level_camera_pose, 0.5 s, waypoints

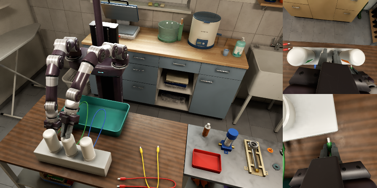R -539 1099 806, -7 95 -30, -97 0 23, 14. L -376 886 657, -21 80 -55, -93 0 36, 20. Base. Camera 1148, 2 66 75, 100 -3 0
R365775452493595470403500523014 L406721414479580445407500536020 B500500500

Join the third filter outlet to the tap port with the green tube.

R365775451493595470403500523000 L406725414479582446407500536020
